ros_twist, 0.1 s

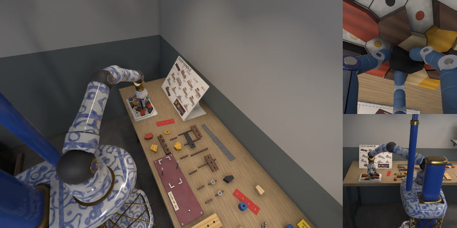R 423 513 41, 7 7 -100, 12 99 8, 32, tips 0 -23 146, 22 12 146, -21 12 146. Base. Camera 222 -316 842, 32 60 -74, 90 -43 4

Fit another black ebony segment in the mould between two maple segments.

twist: {linear: {x: 0.000, y: 0.000, z: 0.000}, angular: {x: 0.00, y: 0.00, z: 0.00}}
gripper: {position: 0.035}
thumb: {thumb_x: 0.000, thumb_y: -0.012, thumb_z: 0.001}
index: {index_x: 0.000, index_y: 0.000, index_z: 0.000}
middle: {middle_x: 0.000, middle_y: 0.000, middle_z: 0.000}
cmd_vel: {linear: {x: 0.000, y: 0.000}, angular: {z: 0.00}}
